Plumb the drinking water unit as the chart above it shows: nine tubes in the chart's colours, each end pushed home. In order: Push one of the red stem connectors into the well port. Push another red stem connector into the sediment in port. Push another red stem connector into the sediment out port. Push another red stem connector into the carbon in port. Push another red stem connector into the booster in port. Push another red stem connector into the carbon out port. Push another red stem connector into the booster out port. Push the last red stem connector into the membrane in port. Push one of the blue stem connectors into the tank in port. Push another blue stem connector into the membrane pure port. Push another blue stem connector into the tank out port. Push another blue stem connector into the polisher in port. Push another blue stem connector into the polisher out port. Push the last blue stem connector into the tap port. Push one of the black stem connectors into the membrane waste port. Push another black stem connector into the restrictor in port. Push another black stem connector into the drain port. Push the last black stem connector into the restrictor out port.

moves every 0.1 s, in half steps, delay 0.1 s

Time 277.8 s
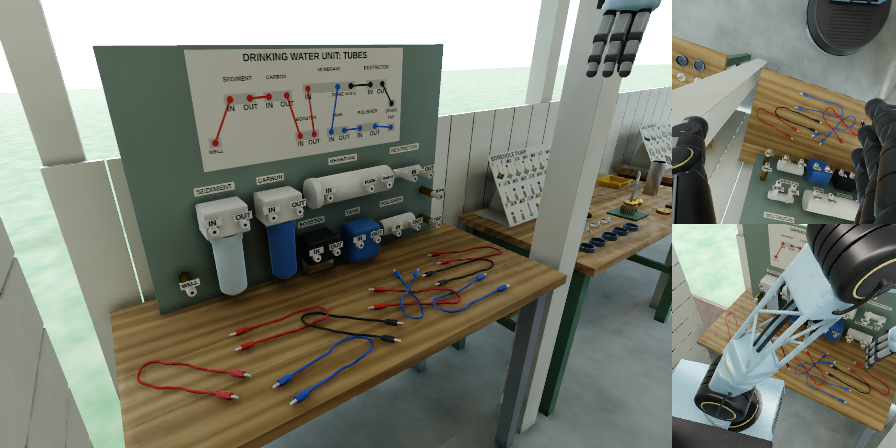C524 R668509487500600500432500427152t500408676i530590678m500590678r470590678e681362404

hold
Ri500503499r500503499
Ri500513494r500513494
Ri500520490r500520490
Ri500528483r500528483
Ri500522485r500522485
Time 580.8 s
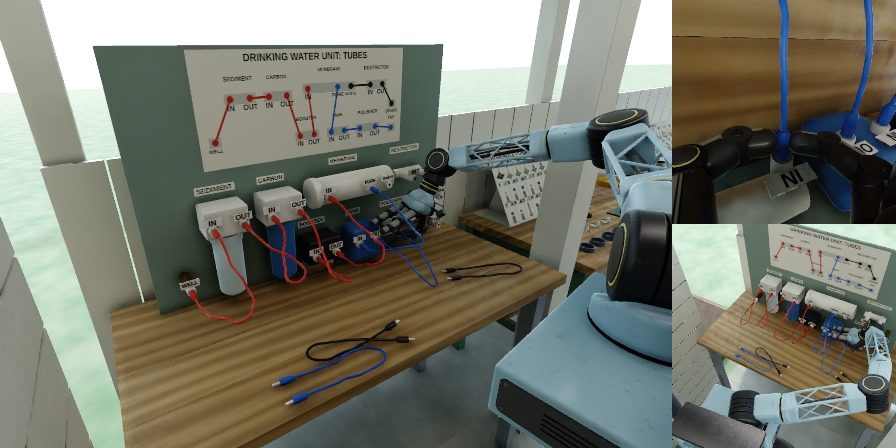C524 R559641543456589489424456452007t500483656i530626655m500514659r470624657e670548474

R498504499498500499500
hold
hold
R498504499501502503500
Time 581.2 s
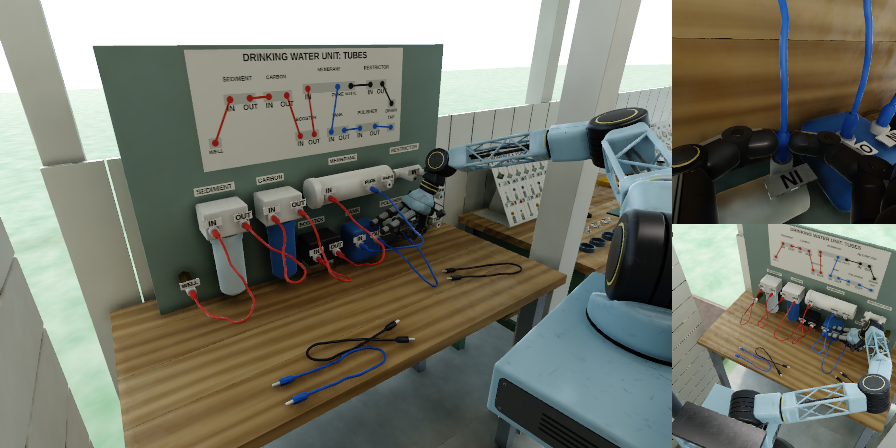C524 R559641543456589489424456452007t500483656i530627655m500514659r470625657e670548474

R500504500502502504500
R500504500501502505500
R500504500501502505500
R499504497503504507500
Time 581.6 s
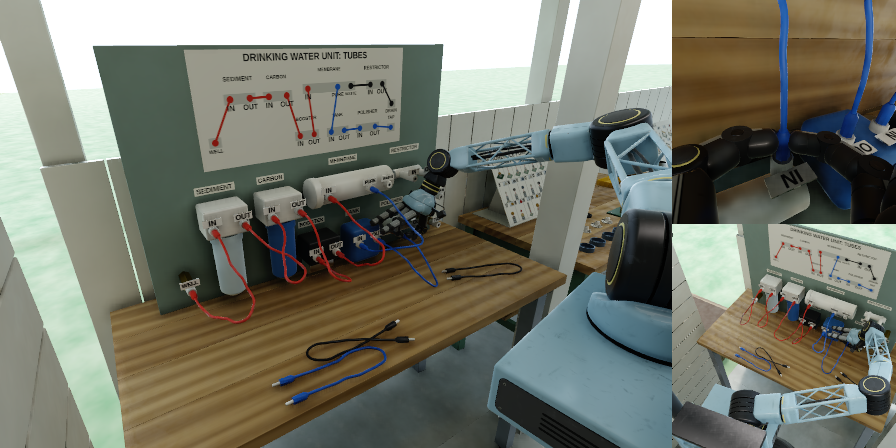C524 R559641543453588490425455452007t500483656i530627655m500514659r470625657e672549473

R499504497503504507500
R501504498503502507500
R501504498503502507500
hold
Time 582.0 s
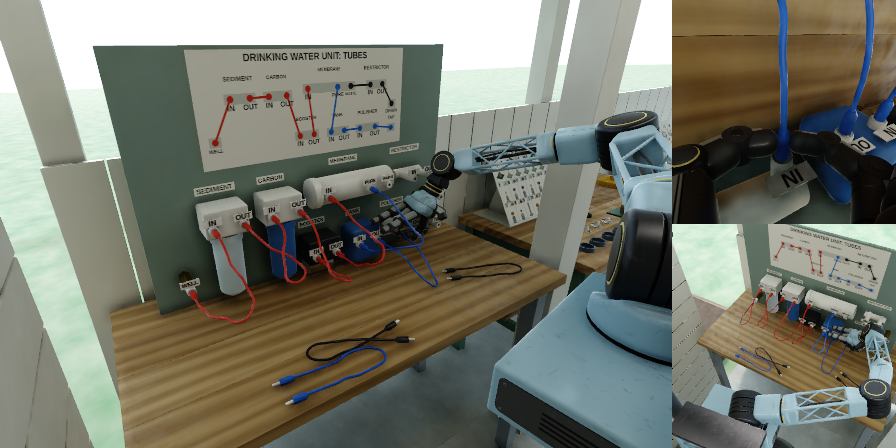C524 R559641543450586493425453453007t500483656i530627655m500514659r470625657e674550472

hold
R496504502
R493504508
R491504511
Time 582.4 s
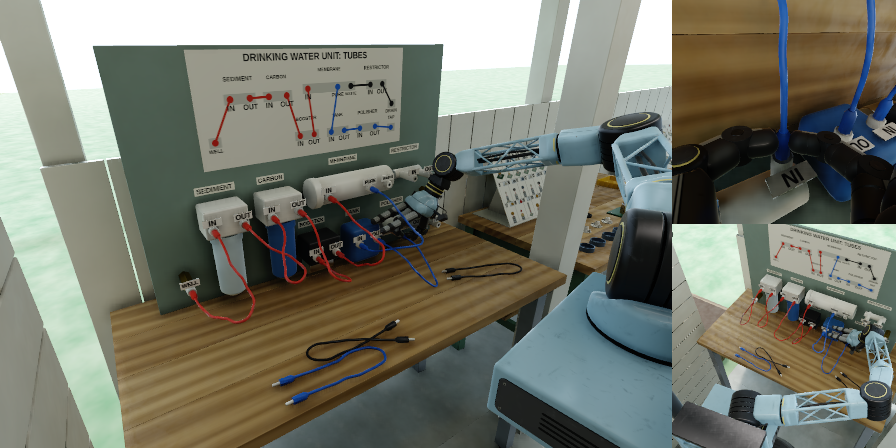C524 R559641543449586494426452452007t500483656i530627655m500514659r470625657e675550472

R488504516
hold
hold
R494504506
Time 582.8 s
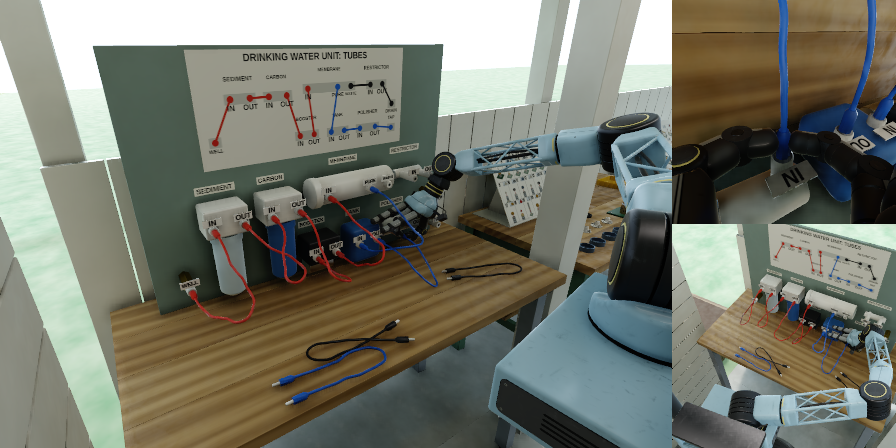C524 R558642543449586494426452453007t500483656i530627655m500514659r470625657e675551472

R499504497
R499504497
hold
hold
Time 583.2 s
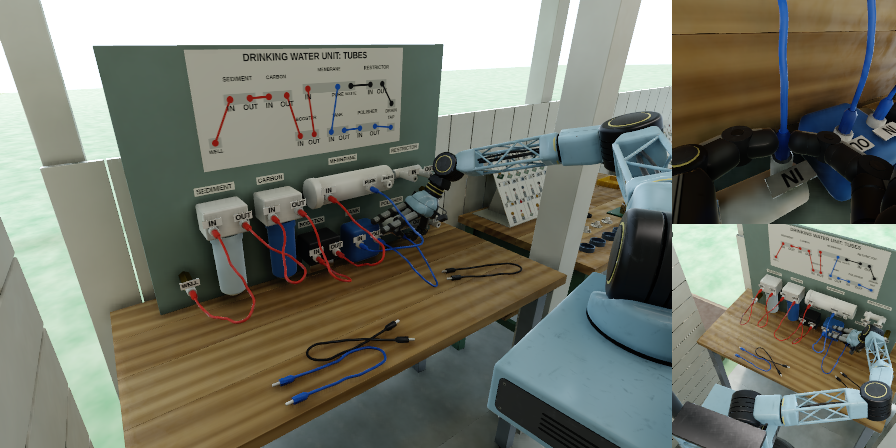C524 R558641543449586494426452453007t500483656i530627655m500514659r470625657e675550472

R500502500501502503500e509510496
R500502500501504503500e509508496
R501502498502504501500e510504495
R500502500e503502499
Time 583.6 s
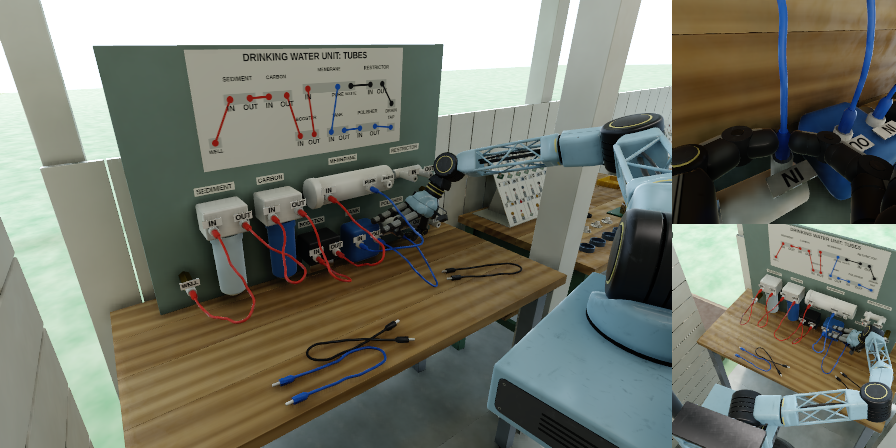C524 R559641543448585495426452453007t500483656i530627655m500514659r470625657e676551471

Re503504499
hold
hold
R498502503
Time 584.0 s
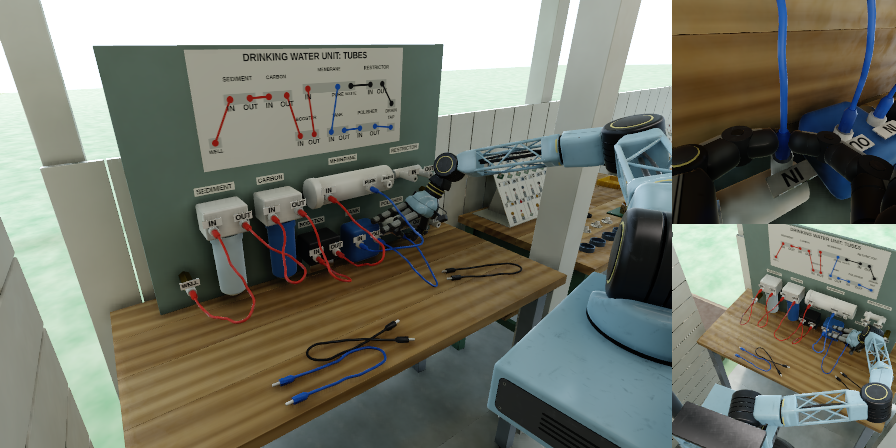C524 R559641543448585496425452453007t500483656i530627655m500514659r470625657e677551471

R496502507
R493502512
R492502516
R491502515
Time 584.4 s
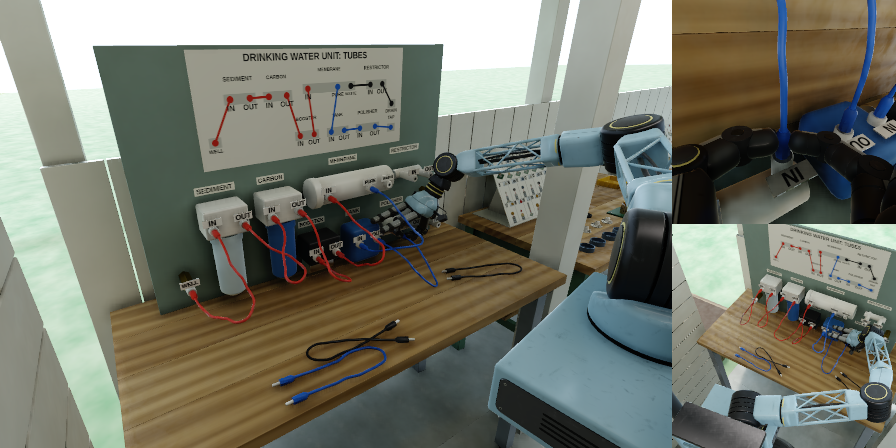C524 R558641543448585496425452454007t500483656i530627655m500514659r470625657e676551471

hold
hold
R497502505
R502502497
R502502497
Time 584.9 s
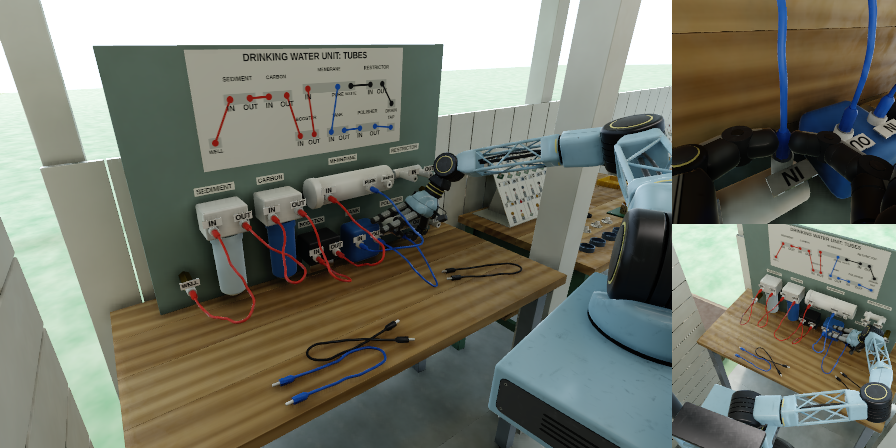C524 R558641543448585496425452454007t500483656i530627655m500514659r470625657e677551471

hold
hold
R501502498t500512494i500501499m500480489r500502498
Rt500504498m500492497r500501499
Rt500499500i500501500m500499500r500501500
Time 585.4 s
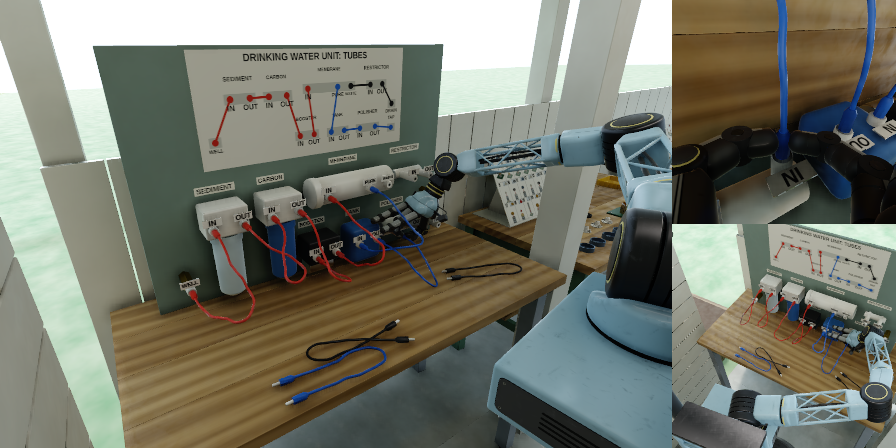C524 R559641543448585496425452453008t500483657i530627655m500514660r470625657e677550471

Rm500500499
Rt500499499m500500499
Ri500503497
Rt500497500m500501500
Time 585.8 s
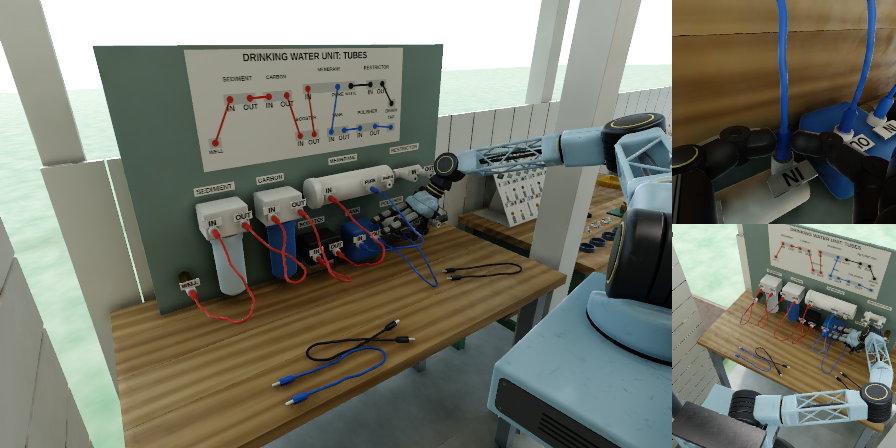C524 R559641543448585496425452454012t500481656i530622659m500516659r470625656e677550471

Rt500492501i500504496m500507500
Rt500491502i500503497m500509500
R498500499t500495501m500508500r500499501
Rt500499501m500503501
Rm500500501
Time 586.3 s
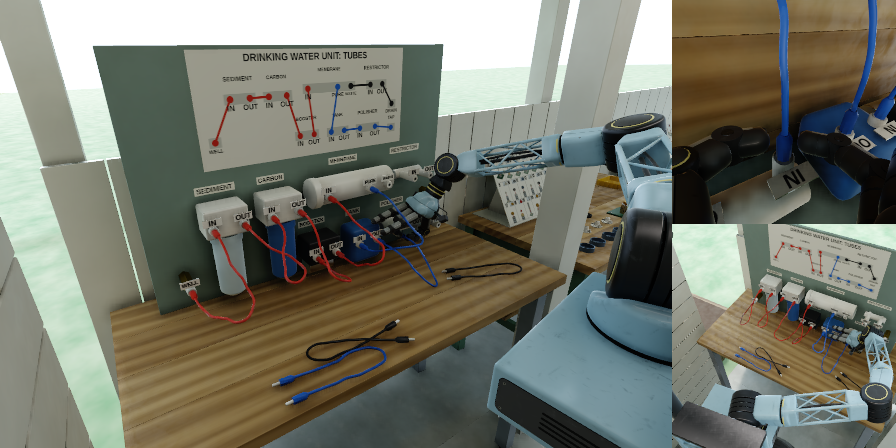C524 R559642543448585496425452454027t500474658i530622659m500524659r470625656e677551471

hold
Rm500499500
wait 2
R497500501
R496498502
hold
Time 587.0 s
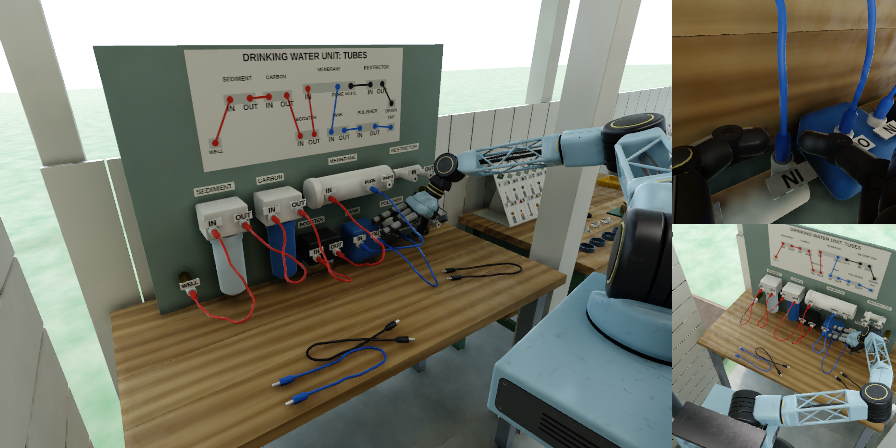C524 R558642543448585496425452454026t500474658i530622659m500524660r470625657e677550471

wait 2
Rt500501500i500502498m500498500
Rt500505500m500495500
Rm500495500
Ri500503497m500495500
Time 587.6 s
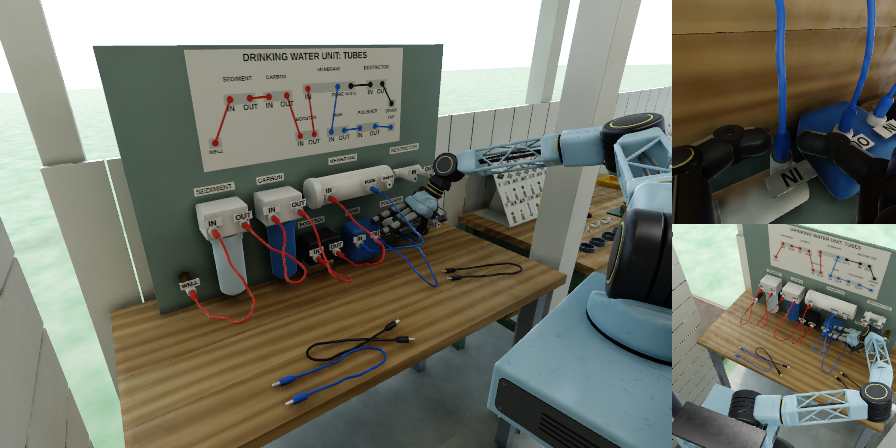C524 R558641543448585496425452454019t500477658i530621660m500520660r470625657e677550471

Rt500503500m500495500
Rt500499500m500495500
Rt500498500m500495500
Rt500500499m500499499
Rt500506496i500502498m500490494r500498501
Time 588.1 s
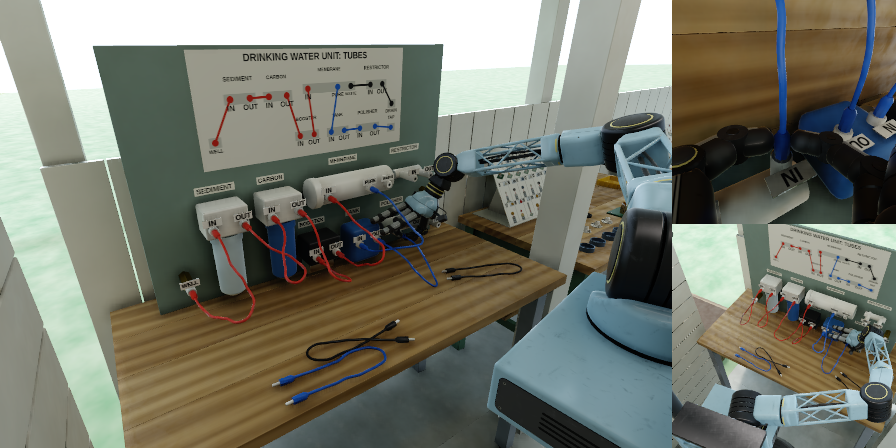C524 R558641543448585496425452454014t500478658i530621661m500515661r470625657e677550471

Rt500513493i500499501m500481488r500495504
Rt500517491i500495504m500475484r500493506
R503500499t500515492i500493505m500477485r500492506
Rt500516492i500492506m500476485r500492506
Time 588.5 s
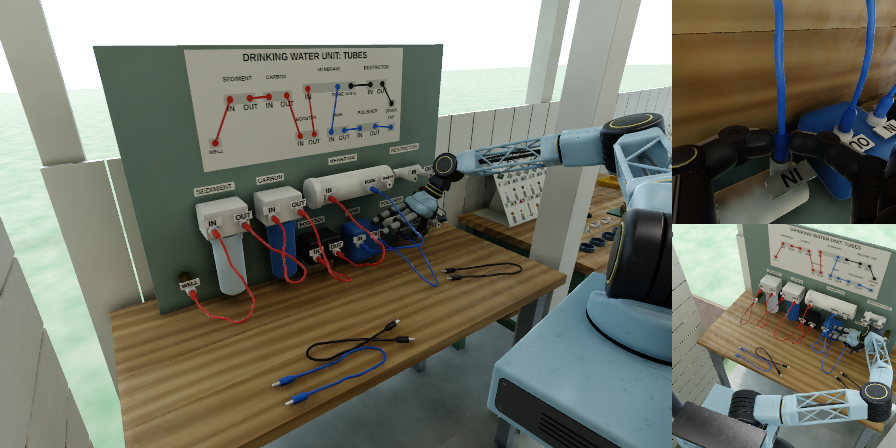C524 R558642543448585496425452454009t500480657i530618663m500513659r470620661e677550471

Ri500492505r500492506
Ri500492505r500492505
Ri500493504m500475484r500492505
Ri500514490r500514489
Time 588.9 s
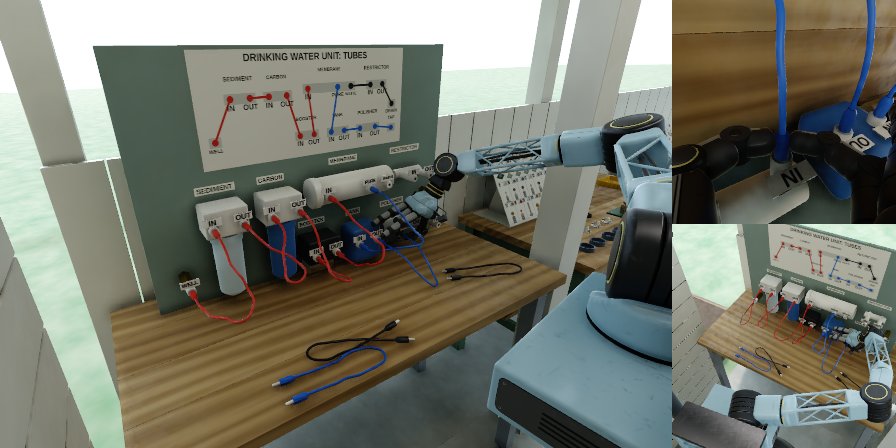C524 R558641543448585496426452453009t500481657i530608670m500513659r470614665e677551471

Ri500515489
Ri500514490r500514488
Ri500509492
Rr500500499
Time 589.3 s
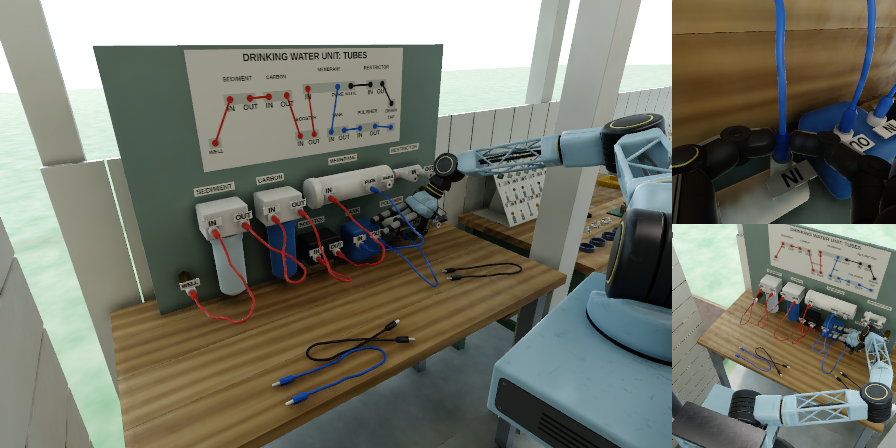C524 R558642543448585496426452454009t500481657i530620661m500514659r470627655e677551471

Rr500498502
Ri500502498
R498500499
hold
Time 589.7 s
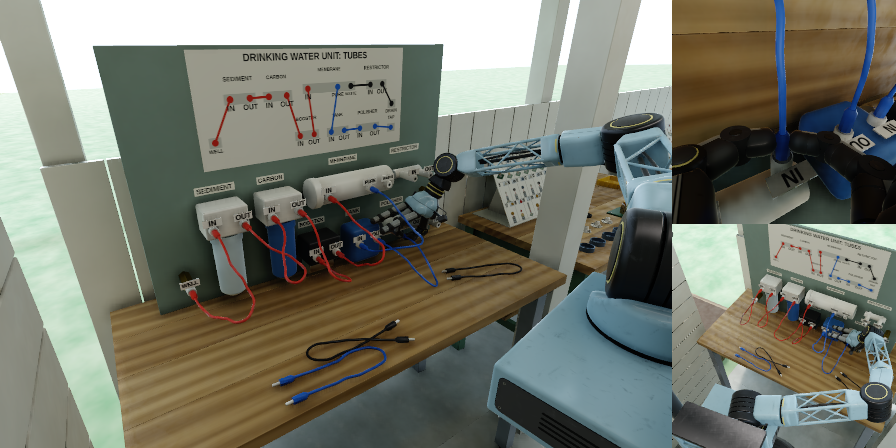C524 R558642543448585496425452454009t500481657i530626656m500514659r470625657e677551471

hold
hold
R499498502501500503500
R497498505
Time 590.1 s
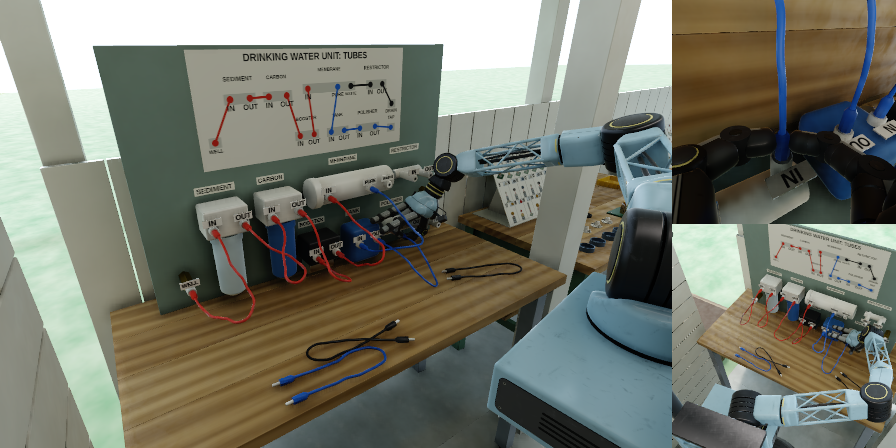C524 R558642543448585496425452454009t500481657i530626655m500513659r470626656e677550471

R494498510
R493498512
R493500512
hold
hold
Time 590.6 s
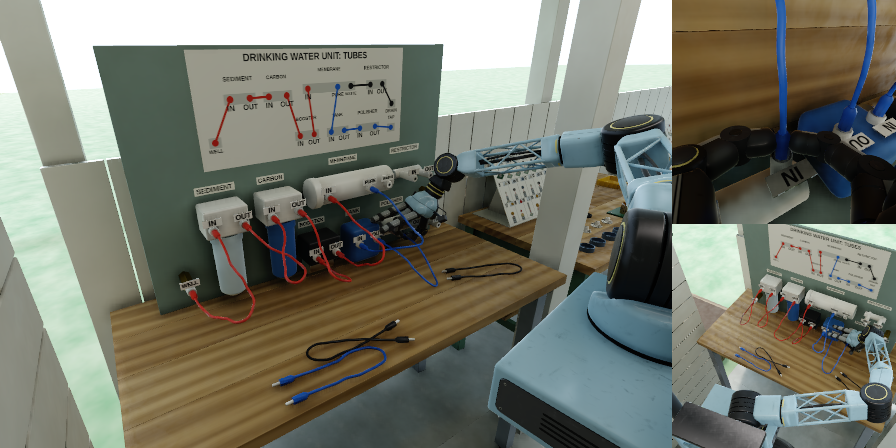C524 R558642543447585496426451454009t500482657i530626655m500514659r470626656e677551471

R498498503
R502498497
R502500497
hold
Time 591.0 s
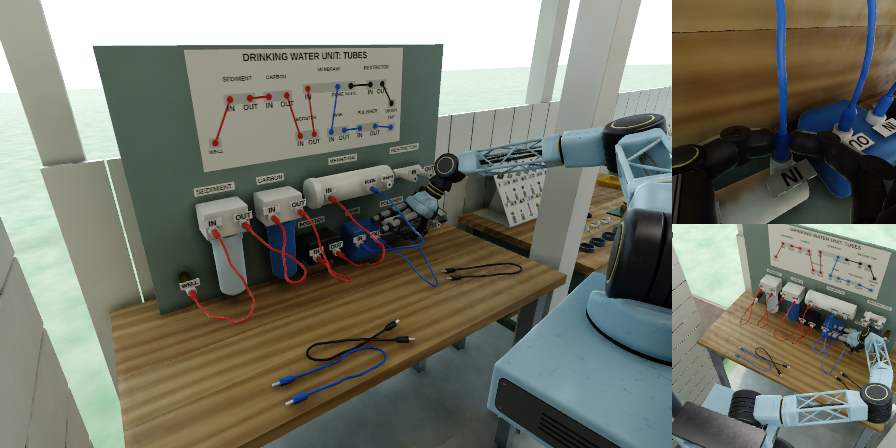C524 R558641543447584497426451454009t500481657i530626655m500514659r470626656e677551471

R502500497
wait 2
Rt500508496m500486493
Rt500500499m500499500
Rt500499500m500499500
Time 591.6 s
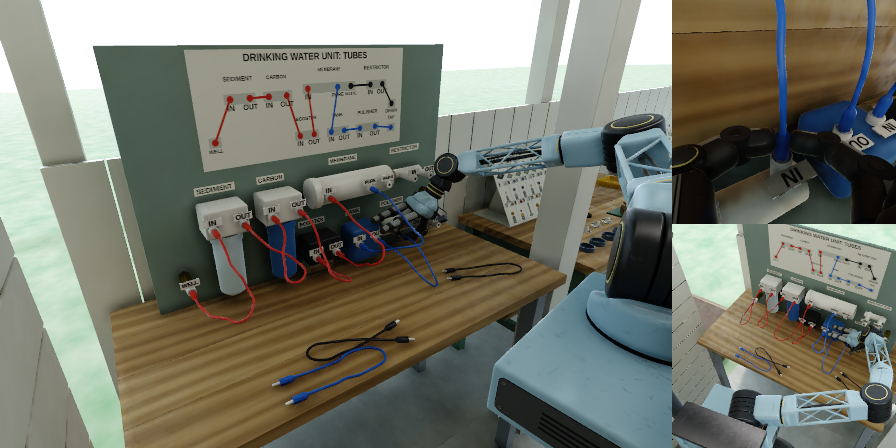C524 R558641543447585496426451454009t500481657i530626655m500514660r470626656e677551471

R501500498m500500499
Rt500500499m500500499
Rt500499499m500500499
R499500497t500495500m500504499
Rt500492501i500499501m500508499r500499500
Rm500509500r500499501
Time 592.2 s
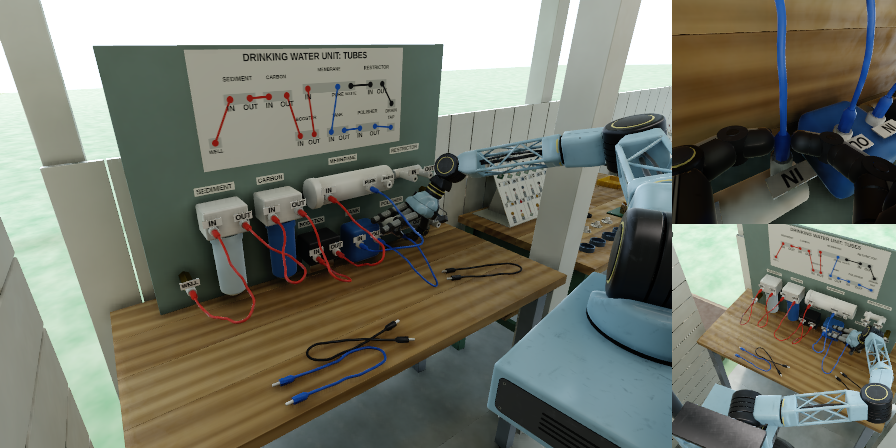C524 R558641543447585496426451454017t500477657i530626655m500518659r470626656e677551471

Rt500497501m500505501
Rt500501500m500501501r500502498
hold
hold
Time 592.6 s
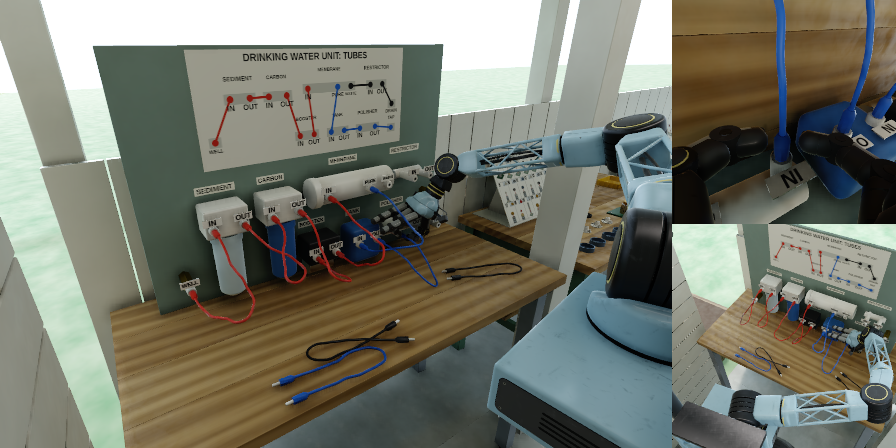C524 R558641543447585496426451454028t500473658i530625656m500524660r470624658e677551471

hold
R517486487r500503497
R537470473
R557456464500504496500e546452462
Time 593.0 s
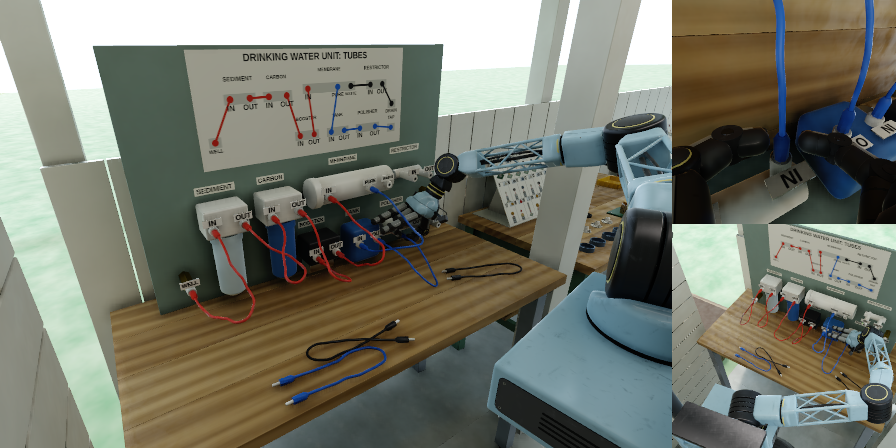C524 R559641542447585496426451454026t500474657i530625656m500524660r470622659e678550470

R568452462499508490500e542434458
R576450464497514482500e531408453
R583450464497520475500e520396451
R581458463496528472500e511396451
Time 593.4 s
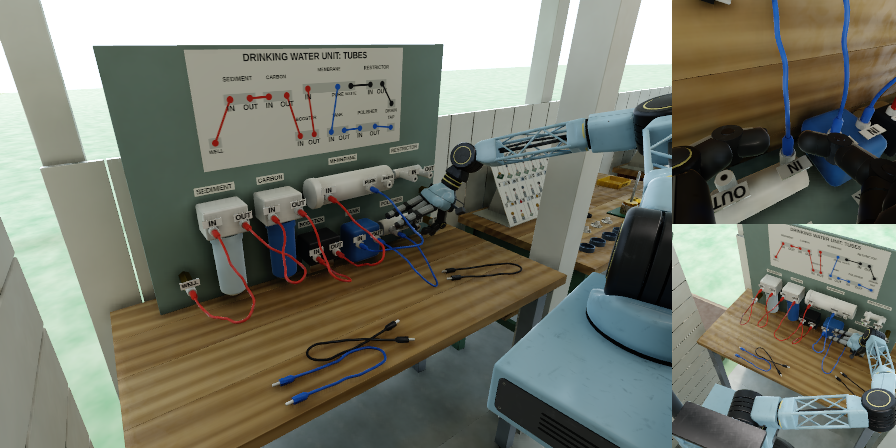C524 R572632535452588499420456458026t500474657i530625656m500524660r470622659e687536461

R579466459495534469500e498390450
R575474457497540470500e481382451
R567482452499542471500e464378452
R560490447499544471500e451382454
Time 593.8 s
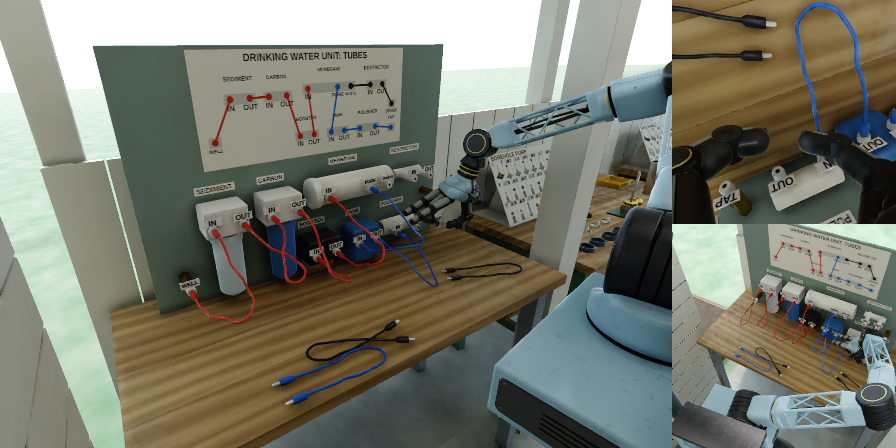C524 R591624526474596508405475483026t500474657i530625656m500523660r470622659e686508448

R560496440499546471500e440390457
R561498434496548472500e436398459
R567498428495546474500e443412459
R572500424496542476500e456428457
